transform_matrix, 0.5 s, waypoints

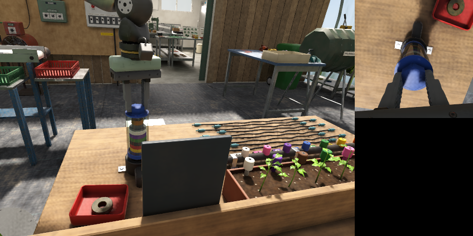R 667 -243 198, 0 1 -100, -97 -26 0, 32. Camera 638 -741 397, 24 87 -42, 97 -24 6
matrix: 0.260 -0.966 -0.002 0.667 -0.966 -0.260 0.006 -0.243 -0.006 0.001 -1.000 0.198; gripper: 0.032

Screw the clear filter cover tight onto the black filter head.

matrix: -0.783 -0.621 -0.006 0.667 -0.621 0.783 -0.002 -0.244 0.006 0.002 -1.000 0.196; gripper: 0.000
